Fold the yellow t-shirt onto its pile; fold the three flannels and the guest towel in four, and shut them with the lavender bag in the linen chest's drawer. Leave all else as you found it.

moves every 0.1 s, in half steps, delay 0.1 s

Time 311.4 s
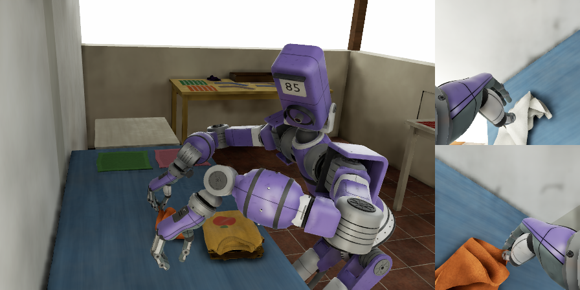C519 R454672569501600500401501489000t515542623i520557626m504555625r487550622e507626642 L478639447500600500597500525024t515473624i521434625m504434625r487433622e572602427

hold
hold
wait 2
R499494497 L498500511
R500486493500498500500 L496500521
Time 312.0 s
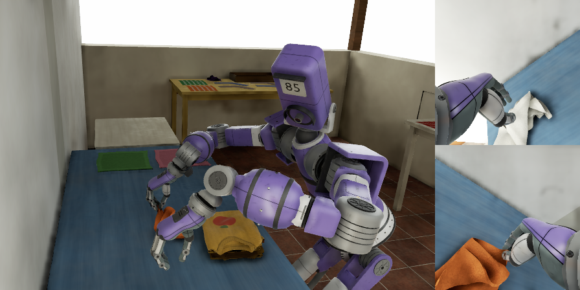C519 R453671569501600500401501488000t515542623i520557626m504555625r487550622e507626642 L478639447500600500597500525024t515473624i521434625m504434625r487433622e572602427

R499478487 L493502536
R497472483500496500500 L491504547
R495466482500496500500 L488504557
R495464482500496500500e486482486 L489504560
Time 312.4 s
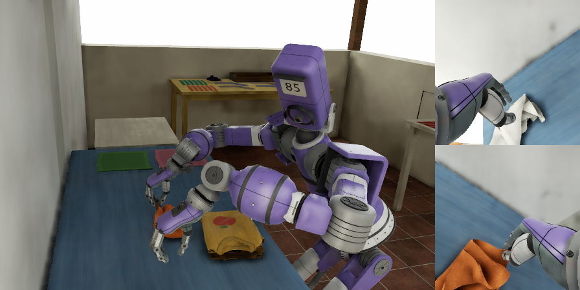C519 R453665566500600500401500486000t515542623i520557626m504555625r487550622e505624640 L476640457500600500597500525024t515473624i521434625m504434625r487433622e567602429

R496464485500496500500e488480489 L488504562
R495462489500496500500 L488506562
R494462491499496502500 L490506563
R493464493499496502500 L491506561e462490518
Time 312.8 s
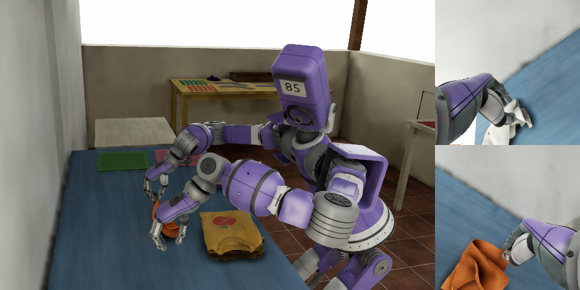C519 R452657563500600500401500483000t515542623i520557626m504555625r487550622e503621638 L473641470500600500597500525024t515473624i521434625m504434625r487433622e559602432

R493466496500496500500 L490506563499500502500
R492464497500496500500 L490506563
R493466500500496500500 L492508562
R491464503500496500500 L491508564
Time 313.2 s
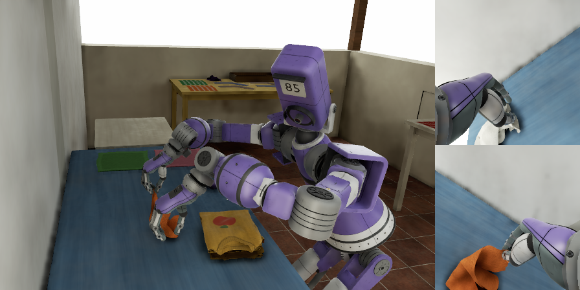C519 R450650562500600500402500480000t515542623i520557626m504555625r487550622e502618637 L472642483499600500597501525024t515473624i521434625m504434625r487433622e551600437

R491466506500496500500 L492508562
R490466508500496500500 L492510562e461492529
R489468512500496500500 L493512560
R489468512500496500500 L492510562
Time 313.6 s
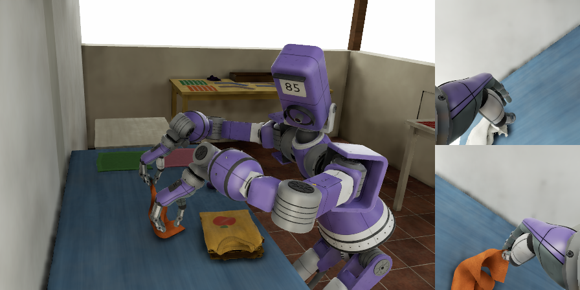C519 R448643564500600500403500477000t515542623i520557626m504555625r487550622e502615637 L470644496499600500597501525024t515473624i521434625m504434625r487433622e542599443

R490470515 L495512559
R490472515500498500500 L496508553
R492480512 L498506539
R494486508500498500500 L498504528
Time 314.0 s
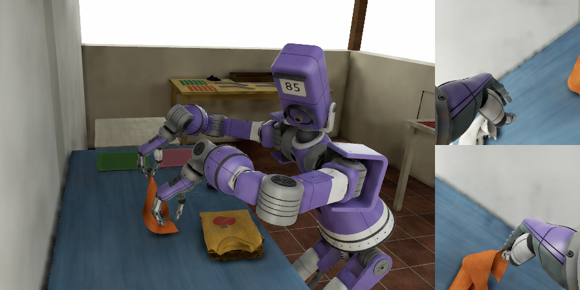C519 R446637567500600500403500475000t515542623i520557626m504555625r487550622e502613638 L469646507500600500597501525024t515473624i521434625m504434625r487433622e535600450

L498504513
L499502504
hold
hold
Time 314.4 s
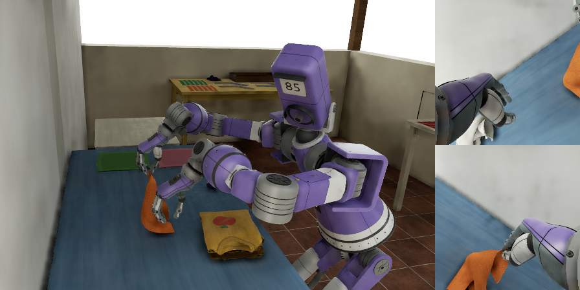C519 R446636568500600500403500475000t515542623i520557626m504555625r487550622e502612638 L469646509499600500597501525024t515473624i521434625m504434625r487433622e534600451

hold
hold
hold
hold
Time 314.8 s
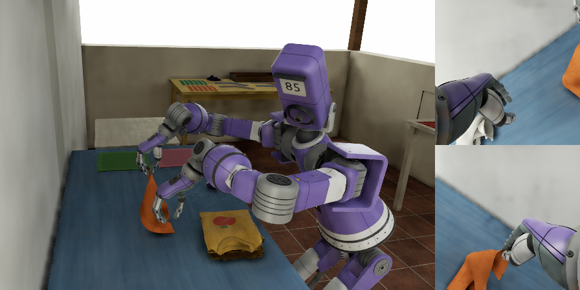C519 R446636567500600500403500475000t515542623i520557626m504555625r487550622e502612638 L469646509499600500597501525024t515473624i521434625m504434625r487433622e534600451

hold
hold
hold
hold
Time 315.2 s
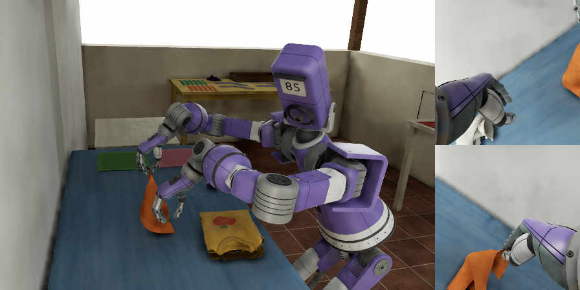C519 R446636567500600500403500475000t515542623i520557626m504555625r487550622e502612638 L469646509499600500597501525024t515473624i521434625m504434625r487433622e534600451

hold
hold
hold
hold
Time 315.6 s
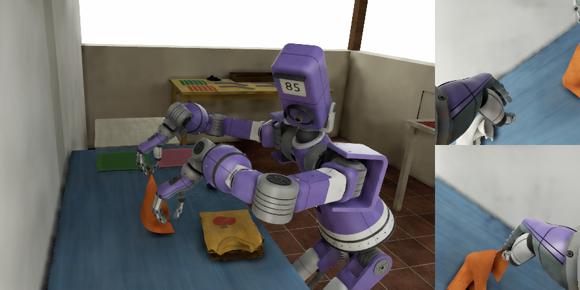C519 R446636567500600500403500475000t515542623i520557626m504555625r487550622e502612638 L469646509499600500597501525024t515473624i521434625m504434625r487433622e534600451

hold
hold
hold
R496504509 L499502504
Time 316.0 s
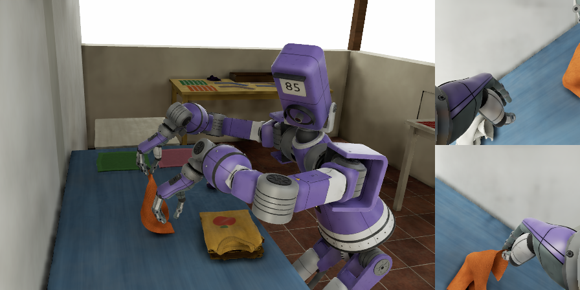C519 R446636567500600500403500475000t515542623i520557626m504555625r487550622e502612638 L469646509499600500597501525024t515473624i521434625m504434625r487433622e534600451

R494508520 L498504511
R491516532 L495506518
R490522541 L494506523
R488526547 L495508526501500498500
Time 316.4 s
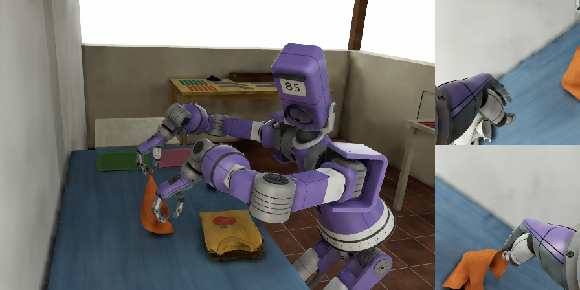C519 R444640573500600500403500475000t515542623i520557626m504555625r487550622e505614642 L468647512500600500597501525024t515473624i521434625m504434625r487433622e532601453

R485528552 L496508528e482498524
R485532552e527502532 L494510530e481496521
R486534550 L496510528
R486536550 L496508528
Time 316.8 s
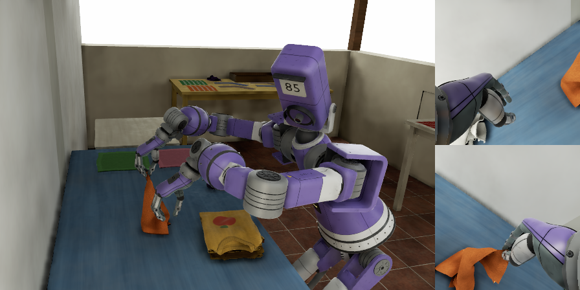C519 R441646584500600500403500475000t515542623i520557626m504555625r487550622e510615649 L467649518500600500597500525024t515473624i521434625m504434625r487433622e529601458

R487536549500498500500 L496508528
R487538549 L494510527
R488538547 L494510527
R488540543 L497510527
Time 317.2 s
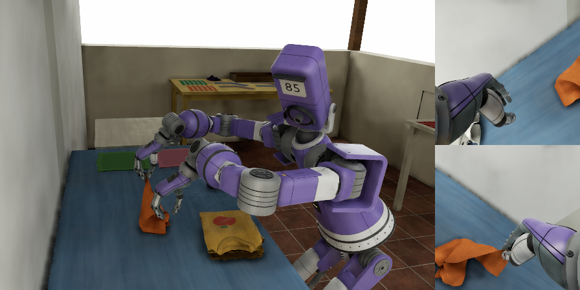C519 R438654595500600500403500474000t515542623i520557626m504555625r487550622e515617653 L466651524500600500597500525024t515473624i521434625m504434625r487433622e526602463

R488542543 L497510527
R488544543 L495510526
R488546543 L495510526
R490546541 L497512527
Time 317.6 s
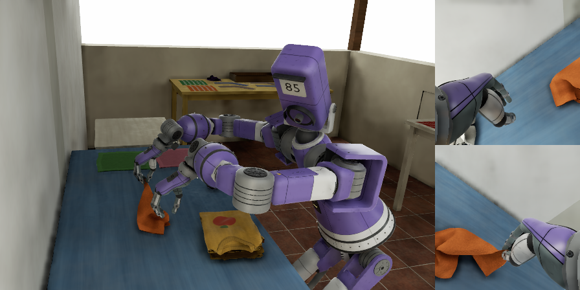C519 R436663604500600500403500474000t515542623i520557626m504555625r487550622e519619656 L465653530500600500597500525024t515473624i521434625m504434625r487433622e523603467

R491548539 L495512526
R491546535 L496510524e489498524
R492540531 L497508519
R493532524 L497506515
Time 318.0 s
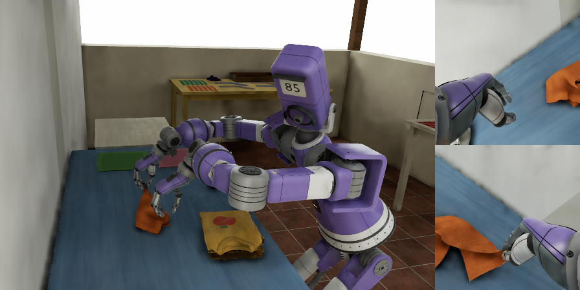C519 R434672610500600500403500474000t515542623i520557626m504555625r487550622e521620657 L465655534500600500597500525024t515473624i521434625m504434625r487433622e521604471

R494524516 L498506511
R497512508
L501500503
R500500500
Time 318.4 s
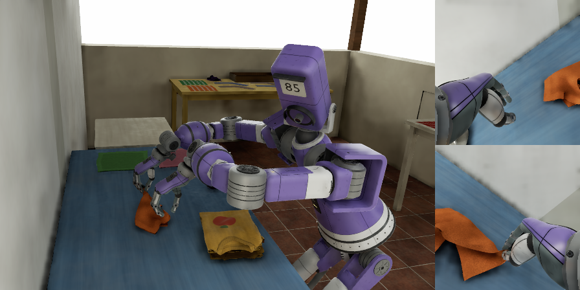C519 R433676613500600500403500474000t515542623i520557626m504555625r487550622e521621658 L464656536500600500597500525024t515473624i521434625m504434625r487433622e520604473

hold
Lt500502500i500497500m500497500r500498500
L498500503500504500500
L495500504500510500500i500498500m500498500
L492502509500516500500
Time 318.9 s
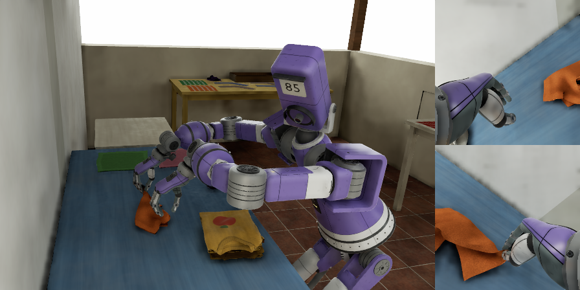C519 R433676613500600500403500474000t515542623i520557626m504555625r487550622e521621658 L464656537500600500598500522028t515475624i521431625m504431625r487431622e520604473

L489504512500522500500
L487506516499526502500
L487506516499528502500
L486510517500528500500
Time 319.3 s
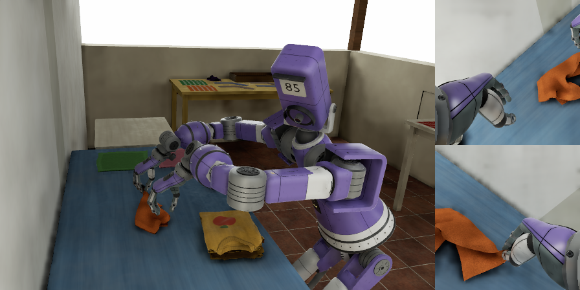C519 R433676613500600500403500474000t515542623i520557626m504555625r487550622e521621658 L462657539500600500600500507028t515475624i521431625m504431625r487431622e520605473

L486512517502528501500
L485516519502526501500
L486516517501526503500e499506502
L487518520501526503500
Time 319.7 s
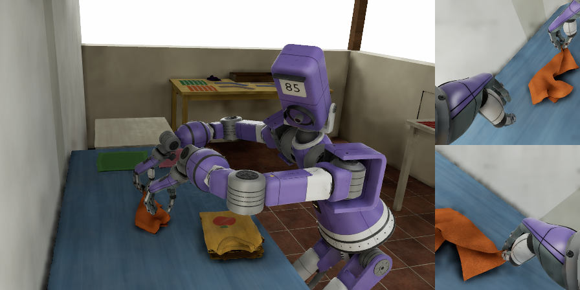C519 R433676613500600500403500474000t515542623i520557626m504555625r487550622e521621658 L458660544499600500599501484028t515475624i521431625m504431625r487431622e520608473

L487520520502526501500
L487524520500524500500
L487524520501524503500
L487526523501524503500
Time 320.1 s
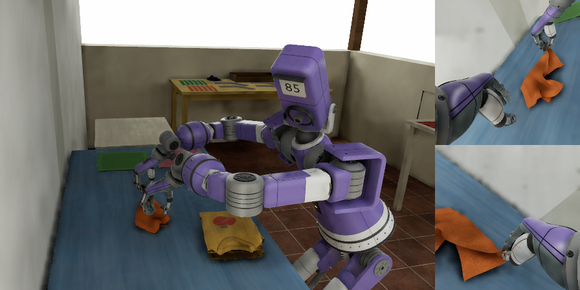C519 R433676613500600500403500474000t515542623i520557626m504555625r487550622e521621658 L455665548498600500594502467028t515475624i521431625m504431625r487431622e519611475

L487528523502524501500
L487530523502522501500
L486530522502522501500
L487534523502522501500
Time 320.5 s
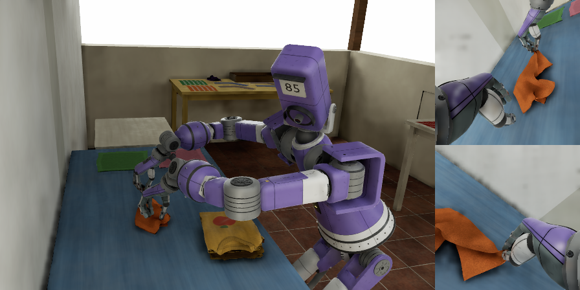C519 R433676613500600500403500474000t515542623i520557626m504555625r487550622e521621658 L453671553498600501587503451028t515475624i521431625m504431625r487431622e518616479

L487538523502522501500
L490546522501520503500e495522526
L489552519501516503500
L492548516500512500500
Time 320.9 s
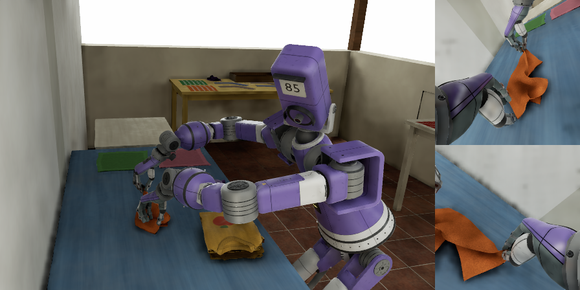C519 R433676613500600500403500474000t515542623i520557626m504555625r487550622e521621658 L450680558497600502579504439028t515475624i521431625m504431625r487431622e517621484

L494538513500508500500
L497516508
L499506502
L500500500
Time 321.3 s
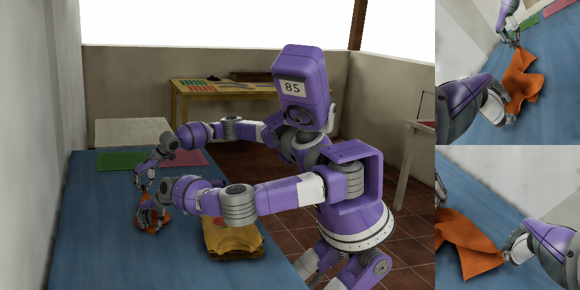C519 R433676613500600500403500474000t515542623i520557626m504555625r487550622e521621658 L450686559497600502577504436028t515475624i521431625m504431625r487431622e517624487

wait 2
L500502500
L500506500
L500508500
L500508500
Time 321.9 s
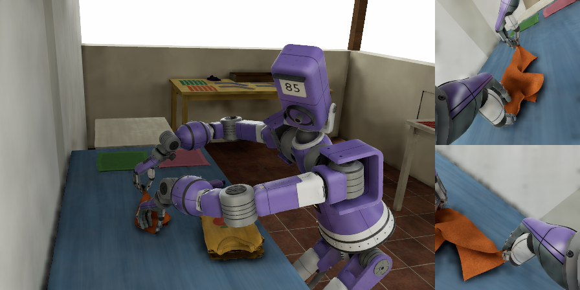C519 R433676613500600500403500474000t515542623i520557626m504555625r487550622e521621658 L450687559497600502577504436028t515475624i521431625m504431625r487431622e518625487

L500508500
L500508500
L500508500
L500508500
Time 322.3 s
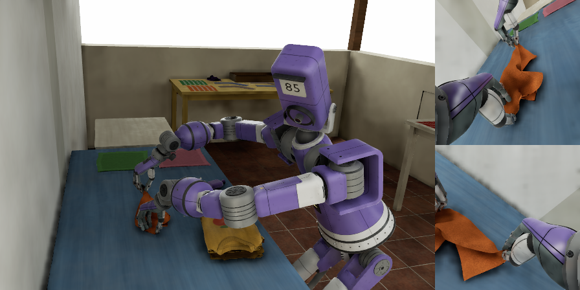C519 R433676613500600500403500474000t515542623i520557626m504555625r487550622e521621658 L450688559497600503577504436028t515475624i521431625m504431625r487431622e518626487

L500508500
L500508500t501501500
hold
Lt501498500i500501500m500501500r500502500
Lt501491498i500504499m500502499r500505500
Lt502481495i500509498m500504499
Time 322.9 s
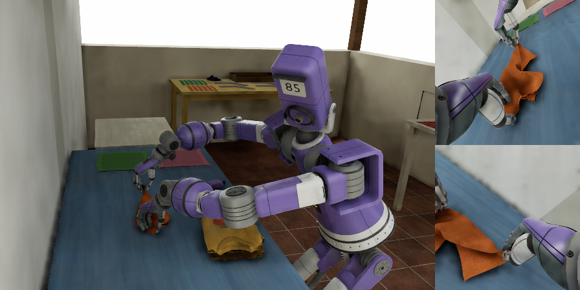C519 R433676613500600500403500474000t515542623i520557626m504555625r487550622e521621658 L449688559496600503577505436027t515475624i521432625m504432625r487432622e518626488

R500500500 L501510498t502475492i500513496m500506498r500504500
L501508498i499511497m500506499
Li499508498m500505499r500503500
L501508498t501494498m500503500r500503500
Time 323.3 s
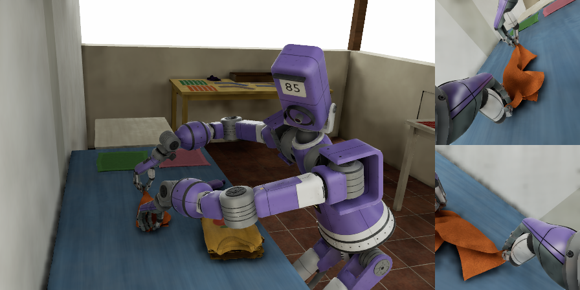C519 R433676613500600500403500474000t515542623i520557626m504555625r487550622e521621658 L449688560496600503577505436002t516456620i520440623m504439623r487437622e518626488

Lt500498500i500505500r500503500
Lt500501501i500503500m500500501r500503500
Lt500503502i500501500
Lt500503501i500501500m500500501r500502500
Lt499504502i500500501m500499501r500499500
L502510497t499508503i501497502r500496500
Lt499509503m500498502
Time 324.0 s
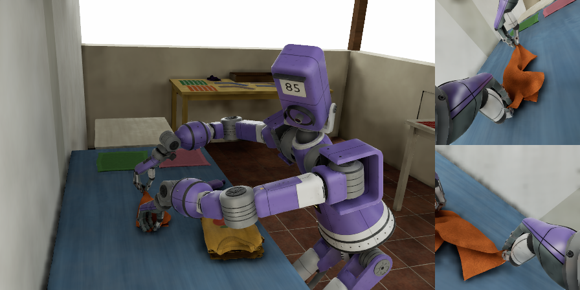C519 R434676613500600500403500474000t515542623i520557626m504555625r487550622e521621658 L449688560496600503577505436009t515464623i521441624m504439624r487440622e518626488

Lt499504501i501498501m500500501r500499500
Li500499501
L501510498t500500501i500500501m500502501r500502500
Lt500495499i500501500m500501500r500505500
Lt501484495i500506498m500503499r500505500
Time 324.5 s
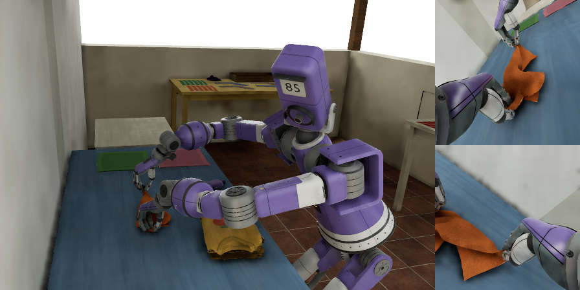C519 R434676613500600500403500474000t515542623i520557626m504555625r487550622e521621658 L449688560496600503577505436010t515466625i521441625m504440625r487440622e518626488

Lt502478492i500511496m500506498r500505500
hold
Lt502481492i499512496m500505498
Lt502481491i499513495m500505498
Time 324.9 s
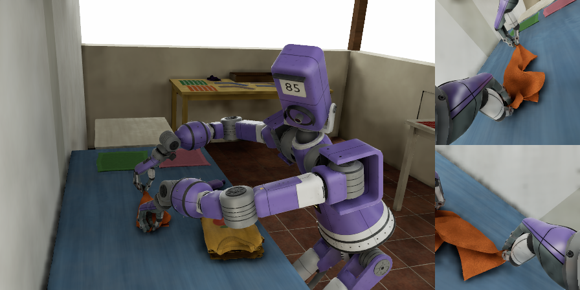C519 R433676613500600500403500474000t515542623i520557626m504555625r487550622e521621658 L449688560496600503577505436001t516458623i521442625m504443624r487445622e518626488

Lt502480491r500501500
hold
hold
Li498514495
hold
hold
Lm500504498r500501500
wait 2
Rt502517492i500486494m500495497r500502500 L502506497
Rt501504498i501496498m500502499r500509501 L502500497
Rt500488501i501508499m500511500r500513500 L501496496498500496500
